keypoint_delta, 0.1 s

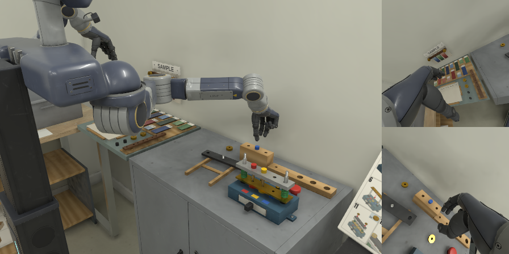R 239 488 1034, 0 100 0, 61 0 79, 30, tips 15 24 124, 24 69 125, 6 70 125, -10 40 66, -21 40 59. L -352 252 1257, 0 100 -1, -55 0 -84, 96, tips 15 12 123, 21 -106 124, 4 -106 125, -13 -107 122, -28 -104 102. Base. Camera 1555, -1 40 92, 100 2 0

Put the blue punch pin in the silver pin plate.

R506512551500501494501501504t500500500i500500500m500500500r500500500l500500500 L500500500 B500500500
